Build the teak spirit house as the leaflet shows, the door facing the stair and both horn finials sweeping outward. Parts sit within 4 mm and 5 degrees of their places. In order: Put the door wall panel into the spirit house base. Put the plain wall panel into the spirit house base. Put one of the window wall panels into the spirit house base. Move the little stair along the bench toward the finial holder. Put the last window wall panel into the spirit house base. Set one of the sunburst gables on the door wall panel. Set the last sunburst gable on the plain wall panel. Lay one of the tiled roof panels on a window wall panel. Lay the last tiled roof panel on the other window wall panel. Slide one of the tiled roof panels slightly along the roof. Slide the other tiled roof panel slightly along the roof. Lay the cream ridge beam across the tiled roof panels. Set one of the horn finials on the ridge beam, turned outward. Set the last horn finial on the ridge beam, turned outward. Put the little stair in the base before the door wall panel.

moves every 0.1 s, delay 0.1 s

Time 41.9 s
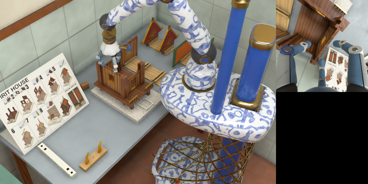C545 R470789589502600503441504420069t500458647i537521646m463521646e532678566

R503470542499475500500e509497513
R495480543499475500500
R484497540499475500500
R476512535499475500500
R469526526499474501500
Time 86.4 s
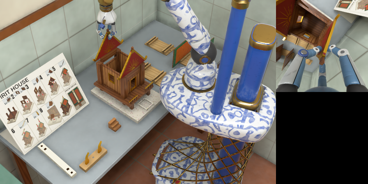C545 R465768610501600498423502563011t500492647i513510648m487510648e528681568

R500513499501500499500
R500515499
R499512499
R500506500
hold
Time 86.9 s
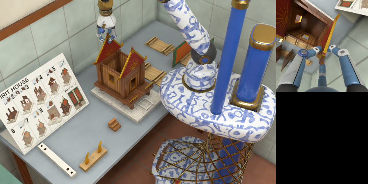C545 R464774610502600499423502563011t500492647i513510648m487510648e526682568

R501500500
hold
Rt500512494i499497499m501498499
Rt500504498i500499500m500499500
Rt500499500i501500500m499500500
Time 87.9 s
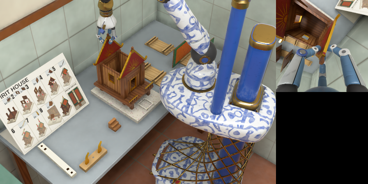C545 R465774610502600499423502563017t500488647i515512648m485512648e526682568

R500482500t500484499i513505499m489505499
R500471500i508503499m493503499
R501464500t500495500i503501500m498500500
R509467503i499499500
R520474506
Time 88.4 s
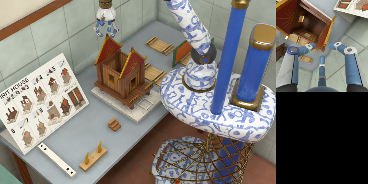C545 R466760610501600499423502563041t500472647i525515647m475515647e531679568

R535486511
R547496514
R554504516
R554509516
R553513517
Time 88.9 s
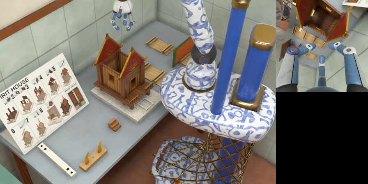C545 R489758617501600499423501563040t500472647i524514647m476514647e549672569

R553515517
R553517516
R552519516501501500500
R551520516
R551520516
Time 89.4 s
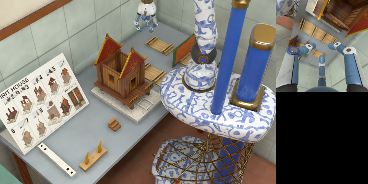C545 R516768626500600499423500564040t500472647i524514647m476514647e563670570

R551521516
R550522516
R550523516
R550523516501500499500
R550523516
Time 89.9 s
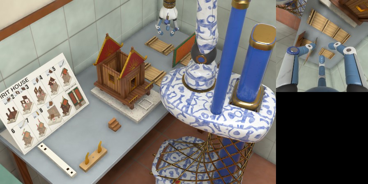C545 R542779634500600499423500564040t500472647i524514647m476514647e565670572

R550524517
R550525517
R550526517e476510529
R549526516e480513535
R549527517
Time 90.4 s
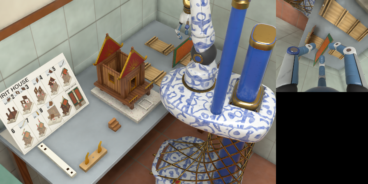C545 R568793642499600499423500564040t500472647i524514647m476514647e555674585

R548527516501500499500
R546527515
R538524512
R529521510
R517516506
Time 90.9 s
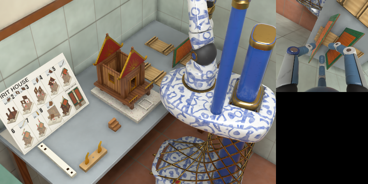C545 R589806649500600499423500564040t500472647i524514647m476514647e557682606

R507512503
R501506500
hold
hold
hold
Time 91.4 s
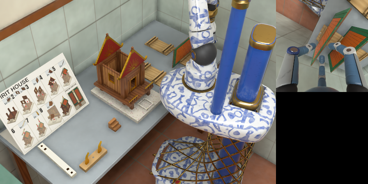C545 R591809649500600500423500564040t500472647i524514647m476514647e558684608

R499506503
R499513506499500500500
R500519508
R500522507499500500500
R500519504
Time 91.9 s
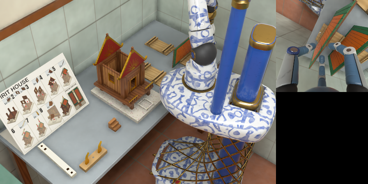C545 R591816652500600498423501564040t500472647i524514647m476514647e559689615

R500512501
R500505500
hold
R500500500
hold
Rt500509500i493496500m507496500
Rt500510500i494496501m506497501
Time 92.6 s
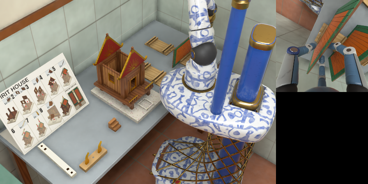C545 R590819652500600498423501564040t500472647i524514647m476514647e559691618

Rt500511500i494496501m506497501
Rt500513498i493496500m507496500
Rt500514497i493496499m507496499
Rt500514496
Rt500515494i495497499m505497499
